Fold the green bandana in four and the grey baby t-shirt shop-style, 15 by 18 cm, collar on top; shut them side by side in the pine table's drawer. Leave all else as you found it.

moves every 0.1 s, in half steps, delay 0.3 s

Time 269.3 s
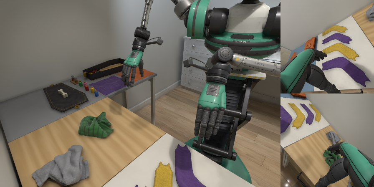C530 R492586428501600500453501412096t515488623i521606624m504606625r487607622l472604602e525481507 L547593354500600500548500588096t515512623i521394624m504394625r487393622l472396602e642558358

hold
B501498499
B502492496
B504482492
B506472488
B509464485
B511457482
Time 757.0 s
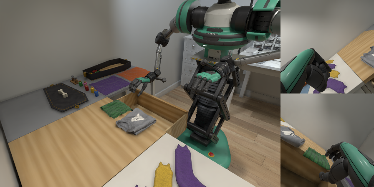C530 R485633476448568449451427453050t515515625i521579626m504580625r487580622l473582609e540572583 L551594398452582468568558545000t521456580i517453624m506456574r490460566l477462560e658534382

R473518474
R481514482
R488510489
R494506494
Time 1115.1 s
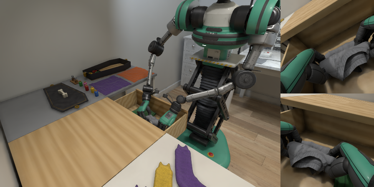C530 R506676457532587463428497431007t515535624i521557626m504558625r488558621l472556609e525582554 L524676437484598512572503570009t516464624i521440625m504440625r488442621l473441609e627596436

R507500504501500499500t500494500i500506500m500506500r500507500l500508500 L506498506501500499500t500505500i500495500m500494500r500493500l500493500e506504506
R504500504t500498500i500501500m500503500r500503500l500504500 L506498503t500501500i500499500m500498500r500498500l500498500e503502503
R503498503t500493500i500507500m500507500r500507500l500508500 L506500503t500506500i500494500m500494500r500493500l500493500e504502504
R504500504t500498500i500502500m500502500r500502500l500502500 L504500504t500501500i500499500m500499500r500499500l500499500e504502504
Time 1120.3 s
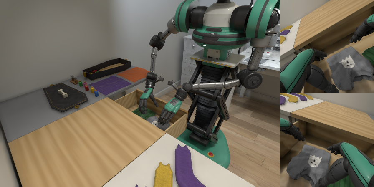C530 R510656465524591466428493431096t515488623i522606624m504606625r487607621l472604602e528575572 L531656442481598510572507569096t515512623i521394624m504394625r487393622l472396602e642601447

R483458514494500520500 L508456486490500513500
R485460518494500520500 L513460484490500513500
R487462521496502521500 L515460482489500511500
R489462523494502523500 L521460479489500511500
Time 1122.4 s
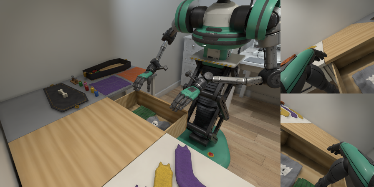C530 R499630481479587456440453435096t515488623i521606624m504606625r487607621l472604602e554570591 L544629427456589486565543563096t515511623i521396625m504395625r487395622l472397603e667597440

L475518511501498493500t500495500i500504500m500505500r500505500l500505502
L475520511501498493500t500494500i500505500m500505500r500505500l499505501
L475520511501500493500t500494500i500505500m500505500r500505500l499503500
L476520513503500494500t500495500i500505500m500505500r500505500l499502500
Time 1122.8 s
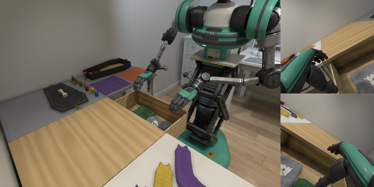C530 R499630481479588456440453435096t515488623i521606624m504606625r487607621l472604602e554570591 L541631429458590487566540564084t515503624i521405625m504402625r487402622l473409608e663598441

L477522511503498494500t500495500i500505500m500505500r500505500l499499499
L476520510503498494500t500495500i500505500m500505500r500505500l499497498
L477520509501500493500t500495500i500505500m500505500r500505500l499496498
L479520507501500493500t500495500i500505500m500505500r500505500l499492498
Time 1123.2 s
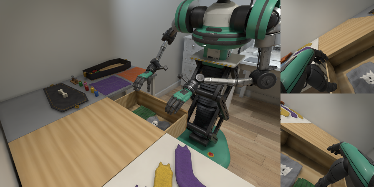C530 R499630481479588456440453435096t515488623i521606624m504606625r487607621l472604602e554570591 L536636431462592488567536565072t515496624i521411625m504409625r487408622l473417611e656600443

L480522509504498493500t500495500i500505500m500505500r500505500
L483522509503498494500t500495500i500505500m500505500r500505500
L482522507501500493500t500495500i500505500m500505500r500505500
L483522506500500494500t500496500i500505500m500505500r500505500
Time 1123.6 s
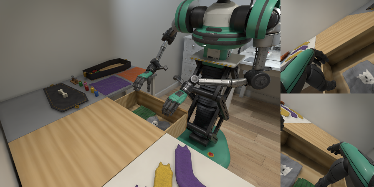C530 R499630481479588456440453435096t515488623i521606624m504606625r487607621l472604602e554570591 L532640433467594489568532566060t515491624i521417625m504415625r488415622l473416611e650601445

L482522504500500494500t500496500i500505500m500505500r500505500
L480522503501498496500t500496500i500505500m500505500r500505500
L480522500501498496500i500505500m500505500r500505500
L480524500501500496500t500497500i500505500m500505500r500505500
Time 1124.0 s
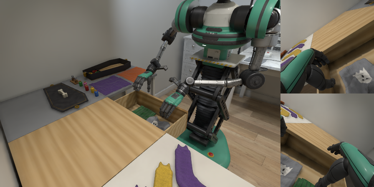C530 R499630481479588456440453435096t515488623i521606624m504606625r487607621l472604602e554570591 L528645435471595490569528567048t515485624i521423625m504421625r488421622l472410609e644601446

L482524499500500494500t500496500i500505500m500505500r500505500
L483524500501500493500i500505500m500505500r500505500
L483522497501498493500t500496500i500505500m500505500r500505500
L483522497t500496500i500505500m500505500r500505500
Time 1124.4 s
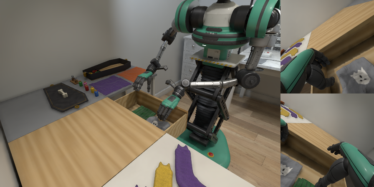C530 R499630481479588456440453435096t515488623i521606624m504606625r487607621l472604602e554570591 L524650435474596490570525567037t515481624i521430625m504428625r488428622l472410609e639600447

L486524497501500496500t500496500i500505500m500505500r500505500
L486524497501500496500t500496500i500505500m500505500r500505500
L487524496500500494500t500496500i500505500m500505500r500505500
L489524497500498494500t500496500i500506500m500505500r500505500e474494492
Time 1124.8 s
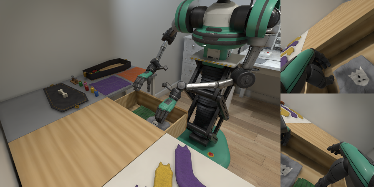C530 R499630481479588456440453435096t515488623i521606624m504606625r487607621l472604602e554570591 L521655435479597491570522568026t515476624i521436625m504434625r488434622l472410609e633599448

L491522497500498494500t500496500i500506500m500505500r500505500e477492486
L494524497501500496500t500496500i500506500m500505500r500505500e479492485
L496522499501500496500t500496500i500505500m500505500r500505500e482492487
L496524499t500496500m500505500r500506500e483492489
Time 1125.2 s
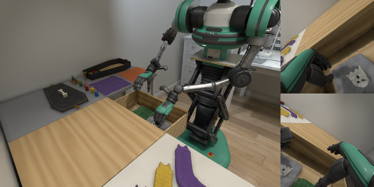C530 R499630481479587456440453435096t515488623i521606624m504606625r487607621l472604602e554570591 L518660434482598491571519568015t515472624i521442626m504440625r488440622l472410609e628598447

L496524499501500499500t500496500m500505500e484494490
L497522497501500499500t500496500e484492490
L497522497t499496500e483492492
L496520499500500497500t499496500e482492493
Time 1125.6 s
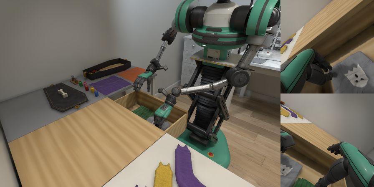C530 R499630481479588456440453435096t515488623i521606624m504606625r487607621l472604602e554570591 L517665434485599492571516569004t515467624i521448626m504447626r488447622l472410609e624597445

L497520500t500495500e483492494
L499514499501500499500t500495500e486492492
L500510497501500499500t500497499i500502499m500500499e490492490
L500512497t501494498i500504498m500501499e489494492
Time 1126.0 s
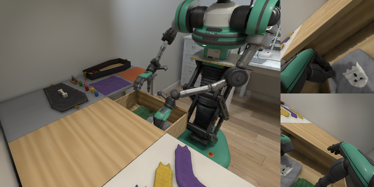C530 R499630481479588456440453435096t515488623i521606624m504606625r487607621l472604602e554570591 L517669433486599492571515569000t515462625i521449626m504450626r488449622l472410609e620595443

L500520500t501493497i499505498e486494497
L499522499t501496499i500503499e484492499
L499520499e483492497
L499516499t501494498i499508497m500504499r500504500e486492497
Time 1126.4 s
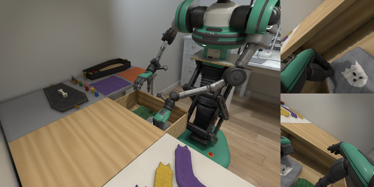C530 R499630481479588456440453435096t515488623i521606624m504606625r487607621l472604602e554570591 L516672433487599493571514569000t515459624i521449626m504450625r488449622l472410609e618594441

L499510499t502487495i498512496m500506499e486492497
L499504499t502481492i498514495m501506498e491494497
L499502499e496498499
Li500514494m501505497
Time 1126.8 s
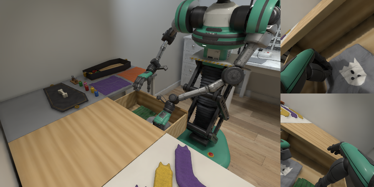C530 R499630481479588456440453435096t515488623i521606624m504606625r487607621l472604602e554570591 L516676433487599493571514569000t515459624i521449626m504451625r488450622l472410609e615592441

hold
Lt503481492
Li496508496
L500504500i497509496
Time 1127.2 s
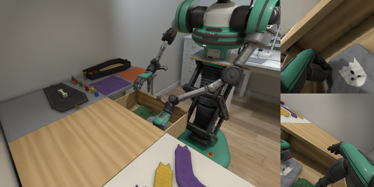C530 R499630481479588456440453435096t515488623i521606624m504606625r487607621l472604602e554570591 L516677433487599493571514569000t514458624i524454624m505453625r488453622l472410609e613591441

L500508500e491494497
L497506497e489492494
L496500493e489492492
L494500492e490492493
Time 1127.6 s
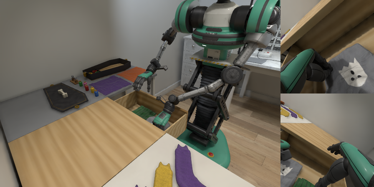C530 R499630481479588456440453435096t515488623i521606624m504606625r487607621l472604602e554570591 L516677433488599493571514569000t514457623i523452625m504452625r488453622l472410609e613591441

L494498492e489492494
L494500492e489492494
L494498492e489492494
L494500492
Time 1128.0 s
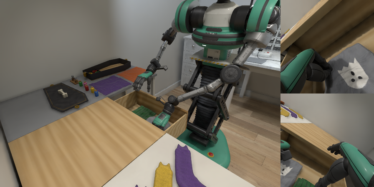C530 R499630481479588456440453435096t515488623i521606624m504606625r487607621l472604602e554570591 L515678432487599493571514569000t513457623i521452625m504452625r488453622l472410609e611590440

L494500494
L494498492
L493498493
L493498490
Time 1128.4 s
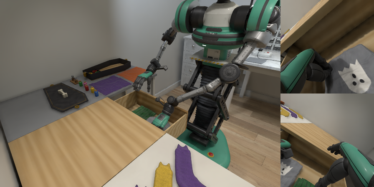C530 R499630481479588456440453435096t515488623i521606624m504606625r487607621l472604602e554570591 L514678430488599493571514569000t513457623i521452625m504452625r488453622l472410609e609588439

L494500492
hold
hold
hold
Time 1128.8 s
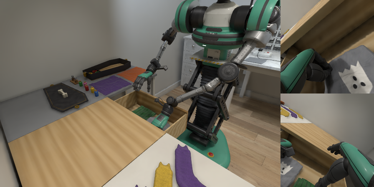C530 R499630481479588456440453435096t515488623i521606624m504606625r487607621l472604602e554570591 L512678428487599493571514569000t513457623i521452625m504452625r488453622l472410609e607587439

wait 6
L500498500
L500494500
L500490500
L500486500
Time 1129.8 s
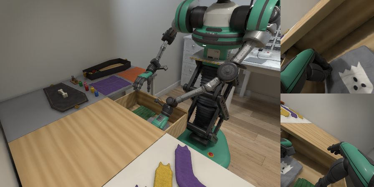C530 R499630481479588456440453435096t515488623i521606624m504606625r487607621l472604602e554570591 L512678428488599493571514569000t513457623i521452625m504452625r488453622l472410609e607587439

L501480499
L501474501
L504468501
L506464506500500503500
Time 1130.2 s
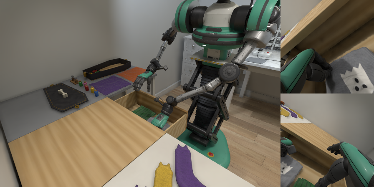C530 R499630481479588456440453435096t515488623i521606624m504606625r487607621l472604602e554570591 L512676428488599493571514569000t513457623i521452625m504452625r488453622l472410609e608587438

L510458507
L514454511499500504500t503490496i499505497m500501498r500496500e540516486
L517448511499500504500t503492497i499504498
L521448513499500504500t502497498i500502499m499499499
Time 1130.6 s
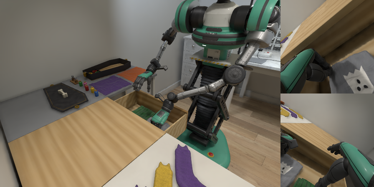C530 R499630481479588456440453435096t515488623i521606624m504606625r487607621l472604602e554570591 L513669429486599493571515569000t513457623i521452625m504452625r488453622l472410609e613589434

L524448510499500507500t501500499i500501499m499499500
L530450510499502510500
L538450507497502511500i500501500
L544448507496502513500t501499500e564512484
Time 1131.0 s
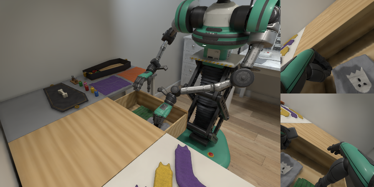C530 R499630481479587456440453435096t515488623i521606624m504606625r487607621l472604602e554570591 L517659431484598492571517569000t513457623i521449625m504450625r488449622l472410609e621592430

L547450504496502513500m501500500e569514495
L548450500497502511500m501501500e569510492
L548452494497502511500
L549456493497502511500
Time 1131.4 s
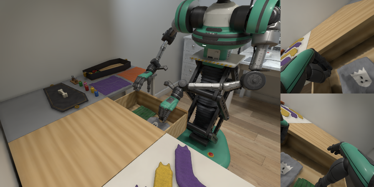C530 R499630481479587456440453435096t515488623i521606624m504606625r487607621l472604602e554570591 L524648432475596490570525567000t513458623i522449626m503450625r488449622l472410609e632594426

L547456490496502513500
L548458488496502513500
L548460486496502513500
L549464484497502511500
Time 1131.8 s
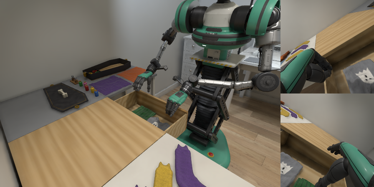C530 R499630481479587456440453435096t515488623i521606624m504606625r487607621l472604602e554570591 L534639431467594489568532566000t514458623i522449626m504450625r488449622l472410609e645594423

L548468483496502510500
L542472483496502510500
L532478487
L523486491499500504500
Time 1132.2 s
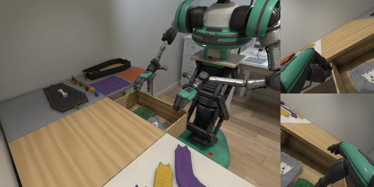C530 R499630481479587456440453435096t515488623i521606624m504606625r487607621l472604602e554570591 L543631428459590486566539564000t514458623i522449626m504450625r488449622l472410609e657591419

L511492494500500503500
hold
hold
hold
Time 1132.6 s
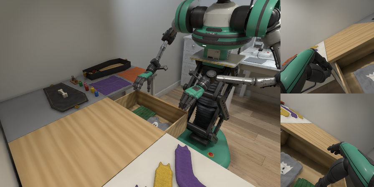C530 R499630481479587456440453435096t515488623i521606624m504606625r487607621l472604602e554570591 L549627426455588485565543563000t514458623i522449626m504450625r488449622l472410609e666588416

R506500503499500501500t500504501i499495501m500495500r500495500l500497502 L501498501t501503501i500497501m500496501r499495501l501498499
R511498508 L504498501499500501500t500524504i502478504m499477505r498481504l501496498
R521498513499500504500t499505501i500494501m500495500r500495500l500497502 L507496501t500543502i501454500m499458503r498456502l500491496
R527498515496500507500t499507500i500494500m500495500r500495500l501496502 L510494501t501548498i500454497m500452498r500453499l499486494
R533500518494500509500m500495500r500495500 L513492501i498471496m501468496r501471498l500488494
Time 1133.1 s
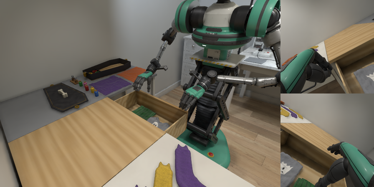C530 R499630482479587456440453435096t516489623i521604625m504605625r487606622l472604603e554570591 L549626425455588485565544563000t514458623i522448626m504449625r488448622l472410609e666587415

R535500521493502507500t500505500i500496500m500495500r500495500l500497502 L514492500499500501500i498483496m501484497r502484496
R537498520494502509500t500506500i500495500m500495500r500495500l500497501 L516490501r501493498l500496498
R537500520494500509500t500506500i500495500m500495500r500495500l500496502 L514490503499500501500m500498499
R537500520494500509500t500506500i500495500m500495500r500495500l500495502 L514492503499500501500
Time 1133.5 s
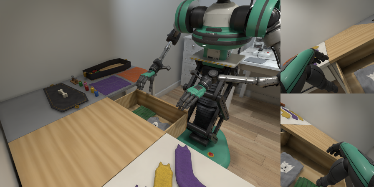C530 R504630484475585454442449437084t515497624i521596625m504598625r487598621l472599605e566572592 L551625426454588485564544562092t515508624i522403627m504399627r487400624l472400604e668587415

R537502520494500506500t500506500i500495500m500495500r500495500l500495502 L514492500
R535500518493500507500t500505500i500495500m500495500r500495500 L517492500499500501500
R534500517494500509500t500505500i500495500m500495500r500495500l500494501 L516490501
R537504517494500509500t500505500i500495500m500495500r500495500l500496500e585496457 L516490501499500501500
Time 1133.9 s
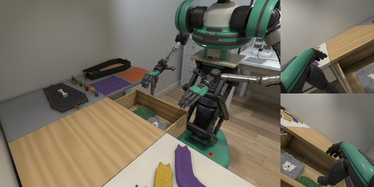C530 R511630488470582451445443439072t515504624i521590625m504592625r487592621l473593608e584573590 L554623426453587484564546562096t515512623i521396625m504394625r488393622l472396602e671585415

R535504515494500509500t500505500i500495500m500495500r500495500l500497500 L516490501
R537510517493502507500t500504500i500495500m500495500r500495500l500497500 L517490500499500501500
R537514517493502507500t500504500i500495500m500495500r500495500l500496500e559492457 L517490500
R538520518492500509500t500504500i500495500m500495500r500495500e545492466 L517490500499500501500
